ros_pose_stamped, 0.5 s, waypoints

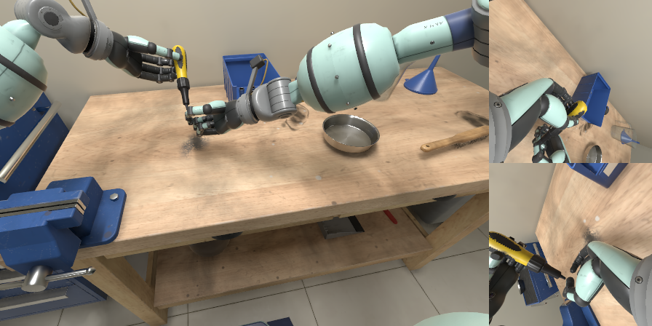R 584 37 1008, -5 100 6, 59 8 -80, 3, tips 17 34 106, 18 61 108, 7 43 74, -10 40 66. L 667 37 1104, 7 -97 -23, -68 -22 70, 20, tips 17 -36 125, 23 -71 126, 4 -69 128, -13 -64 122. Camera 129 -15 1296, 70 -14 -70, -19 -98 0
right_pose: {position: {x: 0.5838, y: 0.0371, z: 1.0077}, orientation: {x: -0.644, y: -0.231, z: -0.213, w: 0.698}}
right_gripper: {position: 0.0032}
right_thumb: {thumb_x: 0.0175, thumb_y: 0.0338, thumb_z: 0.1062}
right_index: {index_x: 0.0180, index_y: 0.0610, index_z: 0.1077}
right_middle: {middle_x: 0.0066, middle_y: 0.0430, middle_z: 0.0741}
right_ring: {ring_x: -0.0100, ring_y: 0.0402, ring_z: 0.0661}
left_pose: {position: {x: 0.6673, y: 0.0373, z: 1.1037}, orientation: {x: 0.738, y: -0.268, z: 0.254, w: 0.565}}
left_gripper: {position: 0.0195}
left_thumb: {thumb_x: 0.0165, thumb_y: -0.0358, thumb_z: 0.1251}
left_index: {index_x: 0.0226, index_y: -0.0715, index_z: 0.1257}
left_middle: {middle_x: 0.0044, middle_y: -0.0691, middle_z: 0.1280}
left_ring: {ring_x: -0.0126, ring_y: -0.0638, ring_z: 0.1222}

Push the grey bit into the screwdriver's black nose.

right_pose: {position: {x: 0.5861, y: 0.0356, z: 1.0092}, orientation: {x: -0.644, y: -0.231, z: -0.213, w: 0.698}}
right_gripper: {position: 0.0035}
right_thumb: {thumb_x: 0.0175, thumb_y: 0.0337, thumb_z: 0.1062}
right_index: {index_x: 0.0181, index_y: 0.0613, index_z: 0.1073}
right_middle: {middle_x: 0.0066, middle_y: 0.0431, middle_z: 0.0743}
right_ring: {ring_x: -0.0100, ring_y: 0.0401, ring_z: 0.0657}
left_pose: {position: {x: 0.6672, y: 0.0373, z: 1.1040}, orientation: {x: 0.738, y: -0.268, z: 0.254, w: 0.565}}
left_gripper: {position: 0.0046}
left_thumb: {thumb_x: 0.0174, thumb_y: -0.0635, thumb_z: 0.1138}
left_index: {index_x: 0.0214, index_y: -0.0564, index_z: 0.1218}
left_middle: {middle_x: 0.0045, middle_y: -0.0577, middle_z: 0.1243}
left_ring: {ring_x: -0.0123, ring_y: -0.0616, ring_z: 0.1217}
